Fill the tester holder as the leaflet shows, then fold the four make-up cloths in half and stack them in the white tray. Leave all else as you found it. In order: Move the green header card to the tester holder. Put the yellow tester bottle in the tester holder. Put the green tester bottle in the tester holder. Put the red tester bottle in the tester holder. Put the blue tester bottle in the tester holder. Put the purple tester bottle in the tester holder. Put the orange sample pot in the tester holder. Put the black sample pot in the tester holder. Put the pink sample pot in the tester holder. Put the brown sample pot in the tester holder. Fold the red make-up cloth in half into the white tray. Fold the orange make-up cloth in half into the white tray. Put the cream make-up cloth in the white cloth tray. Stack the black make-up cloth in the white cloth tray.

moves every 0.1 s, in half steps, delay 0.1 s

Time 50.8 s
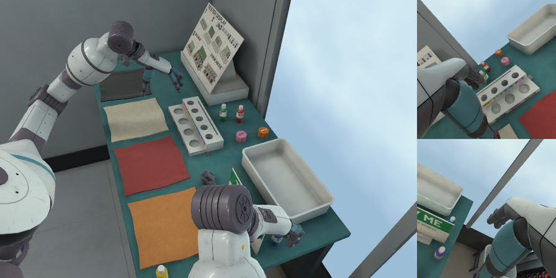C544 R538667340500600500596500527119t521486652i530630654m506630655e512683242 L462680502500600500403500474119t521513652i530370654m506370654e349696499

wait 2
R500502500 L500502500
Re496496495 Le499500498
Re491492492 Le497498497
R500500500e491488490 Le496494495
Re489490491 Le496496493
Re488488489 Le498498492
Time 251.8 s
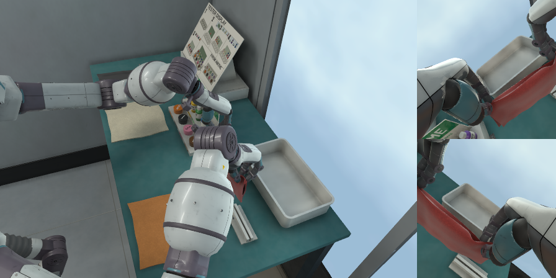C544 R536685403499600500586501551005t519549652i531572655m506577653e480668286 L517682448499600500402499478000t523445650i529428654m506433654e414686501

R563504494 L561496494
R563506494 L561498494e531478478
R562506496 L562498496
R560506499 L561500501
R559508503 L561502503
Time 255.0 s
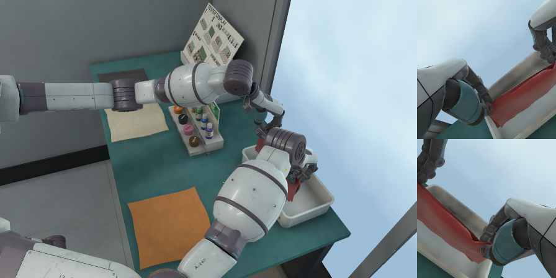C544 R577692408500600500586500551005t519549652i531572655m506577653e486665307 L558686453500600500402500478000t523445650i529428654m506433654e432674484

R497518497 L498520499
R495522497 L495524497
R495524497 L495528497e492512507
R495524497 L495530497
R495524497 L496528499
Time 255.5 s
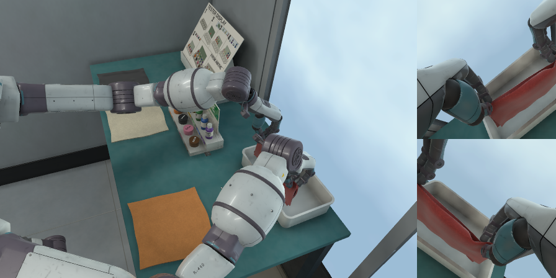C544 R576697408500600500586500551005t519549652i531572655m506577653e485668305 L557692453500600500402500478000t523445650i529428654m506433654e430677485

R495526497 L495528497
R495526497 L495528497
R497524497 L495530497
R499524496 L496530499
R501526498 L498528499
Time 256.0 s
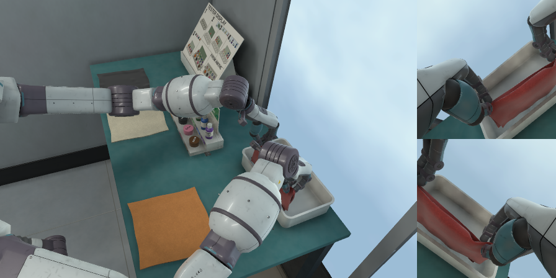C544 R575704407500600500586500551005t519549652i531572655m506577653e484672304 L556699452500600500402500478000t523445650i529428654m506433654e428682485

R504526501 L498530499
R507524502e499502502 L502530501
R509522503 L507528504
R512520505 L510524505
R512520507 L512526505
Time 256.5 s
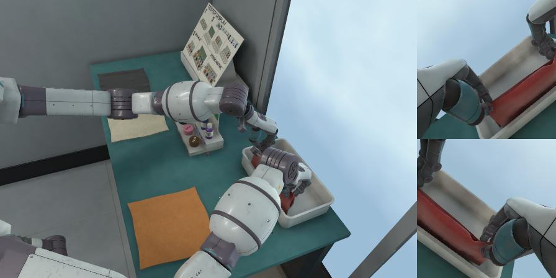C544 R577710408500600500586500551005t519549652i531572655m506577653e484673305 L557707452500600500402500478000t523445650i529428654m506433654e427685484

R516520506 L516524506
R517518508 L519522507
R519516507 L519520507
R517514508 L519518509500500500500
R517516508 L519518509
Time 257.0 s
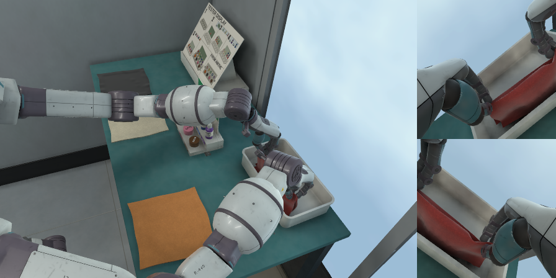C544 R581714409500600500586500551005t519549652i531572655m506577653e484674310 L562712454500600500402500478000t523445650i529428654m506433654e429685481

R517516508 L519518509
R519516507 L521518508
R519516507 L521518508
R517516508 L521518508
R516518506 L519518509
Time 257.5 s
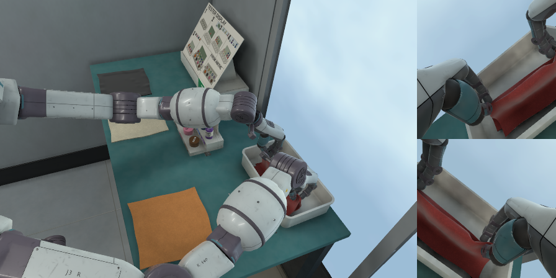C544 R585719411500600500586500551005t519549652i531572655m506577653e485675315 L567717456500600500402500478000t523445650i529428654m506433654e431684478

R516518506 L519520509
R517518508 L519520507
R517518508 L517522508
R516518506 L517522508
R514520504 L517522508
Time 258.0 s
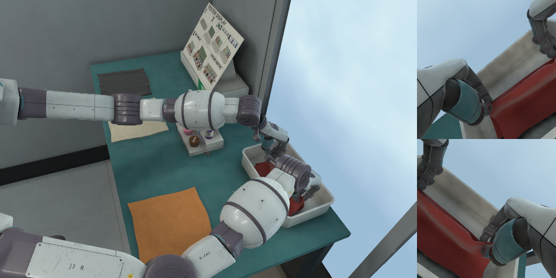C544 R590723413500600500586500551005t519549652i531572655m506577653e485675320 L572722459500600500402500478000t523445650i529428654m506433654e434682474

R514520506 L516522506
R514520506 L517522508
R514518506 L515524508
R512518505 L514520506
R512516505 L514518504
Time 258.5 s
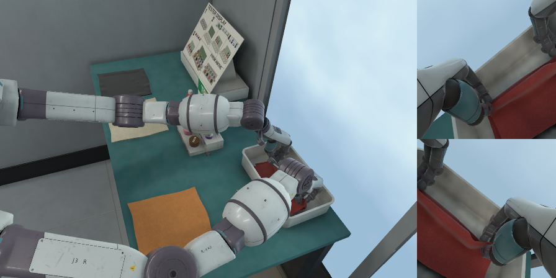C544 R593728415500600500586500551005t519549652i531572655m506577653e485676326 L576728460500600500402500478000t523445650i529428654m506433654e437681470

R509514503 L511514503
R507510502 L507512504
hold
hold
hold
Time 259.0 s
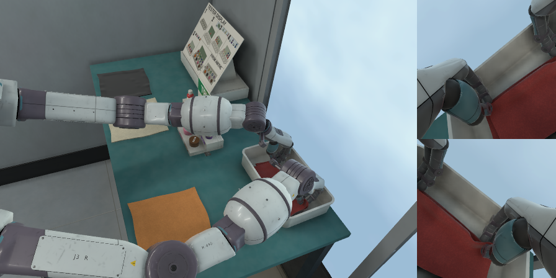C544 R595730415500600500586500551005t519549652i531572655m506577653e485676328 L577730461500600500402500478000t523445650i529428654m506433654e438680468

R500504500
hold
R501502502t504515494i499488495m500497499 L502500501t500491496i501510496m500503497
R502498501t503497500i499501499m500502501 L504498501t499508501i501498500m500492500
R502496501t502485501i499510500m500505502 L504496501t498520503i501490501m500485500
R502496501t502483501i499511500m500506501 L504496501t498522503i500487501m500484501
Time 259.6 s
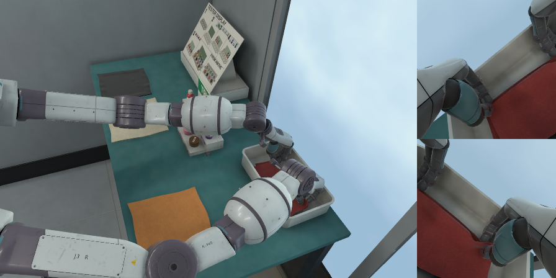C544 R595730415500600500586500551012t520545652i530575654m506580654e485676329 L578730461500600500402500478005t522452651i530426653m506427654e438679467

Rt502484501i500511500m500505501 Li500490501m500488501
R502498499t500493500i500505500m500502500 Lt500507501m500492501
Rt500499500i500501500 Lt500501500m500495501
Rt500502500i500499500m500499500
Li500501500m500497500
Ri500499500
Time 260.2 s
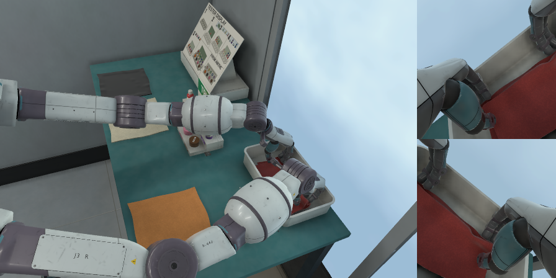C544 R596729415500600500586500551031t522532653i530584654m506583654e485675329 L578729461500600500402500478031t521467653i530417654m506415654e438679467

Lm500498500
hold
Lm500499500
hold
Lm500500501
hold
R500500500 Lm500501501
R500494500 L500494500m500501500
R500486500 L500486500
R500474500 L500474500m500501499
R500468500e507480494 L500468500e503482510
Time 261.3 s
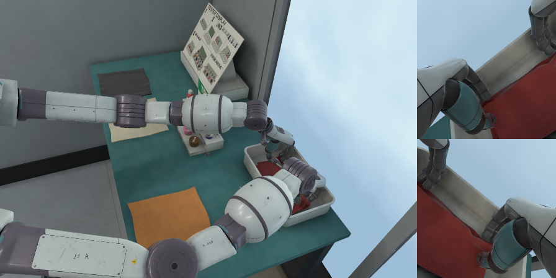C544 R596727415500600500586500551030t522533653i530583654m506583654e485675329 L579727461500600500402500478030t521467653i530417654m506416655e439678467

R501462502 L500462500
R501458502 L500458500
R498458501 L498460499
R495460497 L494458500
R490460495 L489460497
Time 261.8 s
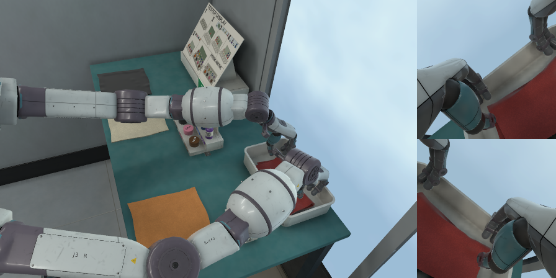C544 R595717415500600500586500551030t522533653i530583654m506583654e487670327 L578717461500600500402500478030t521467653i530417654m506417654e439674470

R486460494 L486460494
R481462491 L481462491
R477464492 L478464490
R476466490 L477466492
R476468490 L476468490
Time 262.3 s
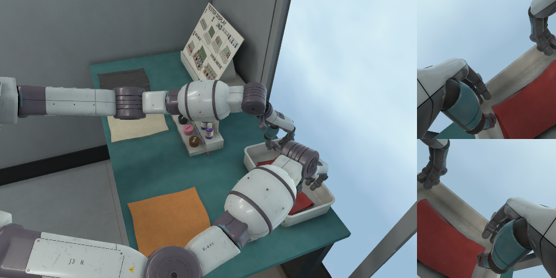C544 R590707413501600500586500550030t522533653i530583654m506583654e487669320 L573707459501600500402501478030t521467653i530417654m506417654e436675475

R477470492 L476470490
R479474492e500490473 L479476492
R483480492 L484480494e494496514
R490486495 L488486495e497494511
R495492497 L495490497
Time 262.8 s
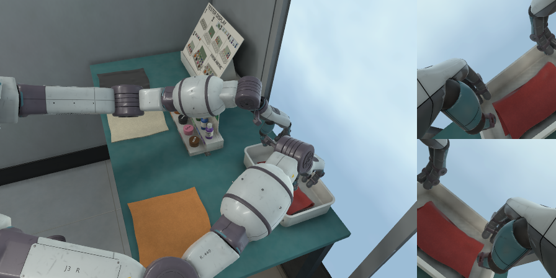C544 R585701411501600500586500551030t522533653i530583654m506583654e487667314 L568701457501600500402501478030t521467653i530417654m506417654e434675479

hold
R500500500
hold
R498500499t500497500i500503500m500503500 L498500499t500502500i500497500m500498500
R488500495t500494500i500506500m500506500 L488500493t500505500i500494500m500494500
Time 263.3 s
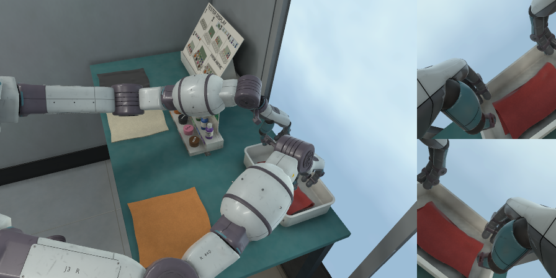C544 R585701411500600500586500551031t522532653i530584654m506584654e487667314 L568701457500600500402500478031t521468653i530417654m506416654e434675479

R474500489i500506500m500506500 L474500489t500506500i500494500m500494500
R457500481500502500500 L458500483i500496500
R444500473 L445500477
R433500470500504500500 L435500469
R427502465501504502500 L428502467
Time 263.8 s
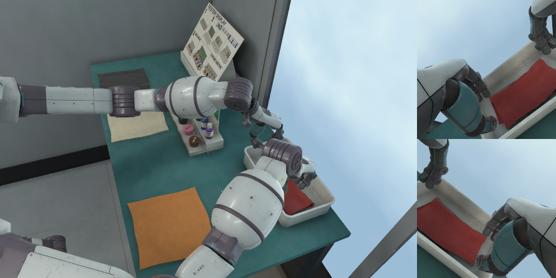C544 R574701406501600500587499549042t522527653i530590654m506590655e484670302 L557701452501600500402501478042t521473653i530411654m506410654e428682485

R425502466501504502500e479508431 L425502466e465530529
R425502464 L424502468501498502500e467526529
R423502466501502502500 L423500466e469524524
R423504465499504502500 L423500466
R423502465499504502500 L425502466
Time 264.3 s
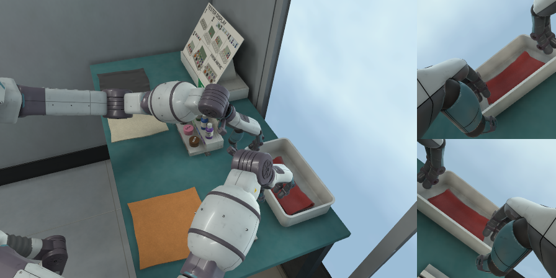C544 R554701397501600500589499546042t522527653i530590654m506590655e478673285 L537701443501600501403501477042t521473653i530411654m506410654e419691492

R423502466499504502500 L425502466
R423500466 L425502466
R423502466501504504500e473496445 L424500468499498502500e475518514
R425502464e473492445 L423502466
R423504465499504502500e473494450 L423502466
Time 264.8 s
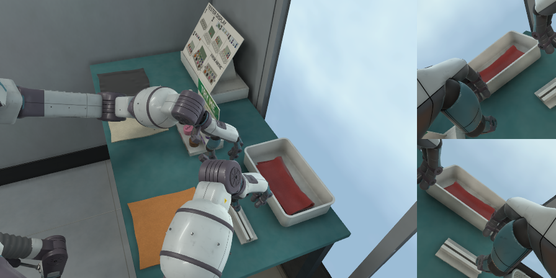C544 R535701388501600501590499543042t522527653i530590654m506590655e471673270 L518701435501600500403501476042t521473653i530411654m506410654e411697495

R423506466499504502500e472496454 L425508466
R424508468499504502500e472494454 L426508468
R425514466499504502500 L426514468
R425518466 L426518468
R426524468 L428524467
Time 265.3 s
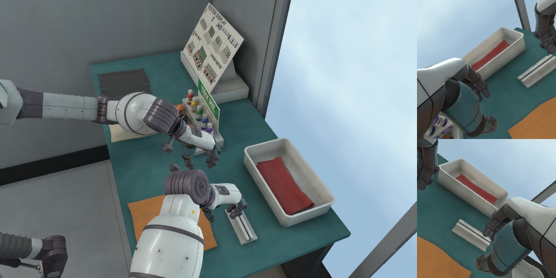C544 R515704379501600500592499540042t522527653i530590654m506590655e462672258 L498704426501600500403501477042t521473653i530411654m506410654e404703497

R427528472 L428528469
R429532473 L429532473e471526502
R429536473 L431536472e470524503
R429540473 L432542474e465528502
R432542474 L434542474e466530498
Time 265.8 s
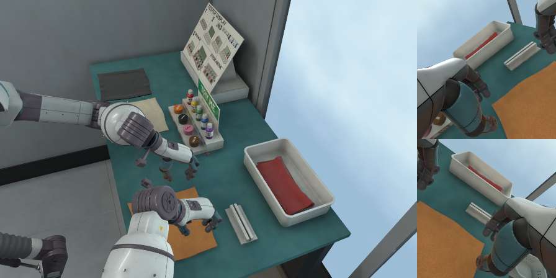C544 R497712372501600500592499540042t522527653i530590654m506590655e453672247 L480712419501600500403501476042t521473653i530411654m506410654e396711498

R436548475 L436548475e464530498
R441552478 L443550477e462530497
R458556485 L460556485e462526499
R475560493 L476560490e465522500
R491552498 L490554495e473516500
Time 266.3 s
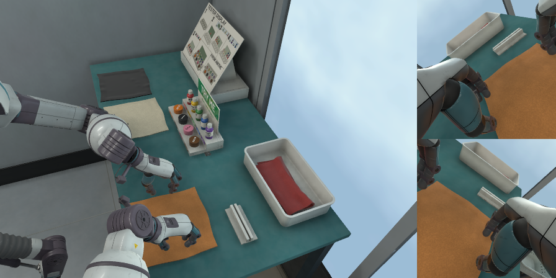C544 R484726367500600500592500540042t522527653i530590654m506590655e446673241 L468726414500600500403500476042t521473653i530411654m506410654e386718498

R498540499 L499538498
R500520500 L500520500
L500508500
R500500500
hold
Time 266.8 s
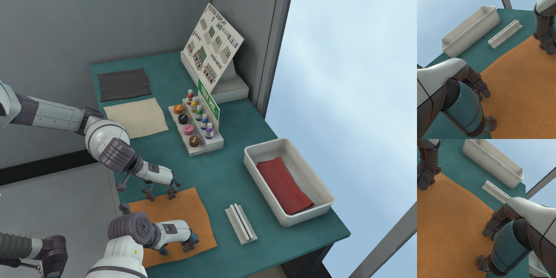C544 R484731367500600500592500540042t522527653i530590654m506590655e445675241 L468731414500600500403500477042t521473653i530411654m506410654e383720498

hold
Le513478515
Le522456531
Le526444538
L500498500e525446534
Le526444532
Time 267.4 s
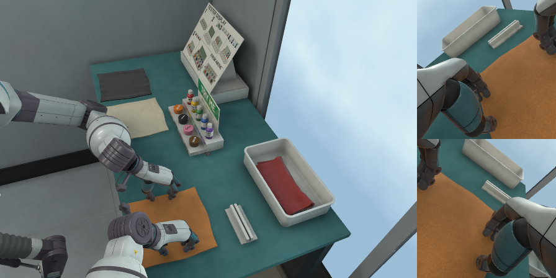C544 R484731367500600500592500540042t522527653i530590654m506590655e445675241 L468731414500600500403500476042t521473653i530411654m506410654e388710504

Le526442530
Le525444528
Le516460520
hold
L500500500
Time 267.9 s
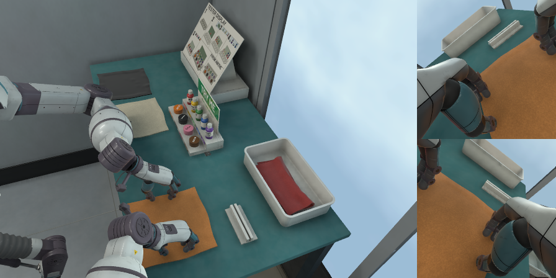C544 R484732367500600500592500540042t522527653i530590654m506590655e445675241 L468731414500600500403500476042t521473653i530411654m506410654e392699510

hold
hold
L500502500
R502502499
L499506498
R502504501 L501506498
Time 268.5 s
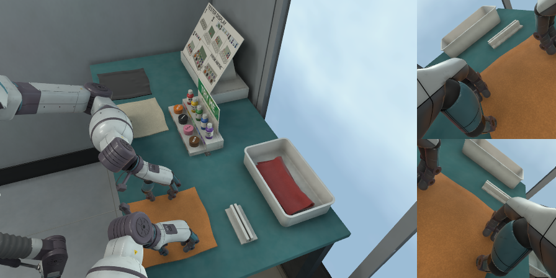C544 R484732367500600500592500540042t522527653i530590654m506590655e445675241 L468731414500600500403500476042t521473653i530411654m506410654e392700510

L501508498
R502504501 L500506500
L500506500
R501502502 L500504500
hold
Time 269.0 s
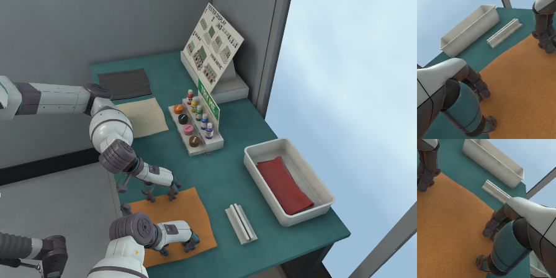C544 R484732367500600500592500540042t522527653i530590654m506590655e445676241 L468733414500600500403500476042t521473653i530411654m506410654e392701510

R500502500
hold
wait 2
R500502500 L500502500
R500504500 L500504500
R500506500 L500506500
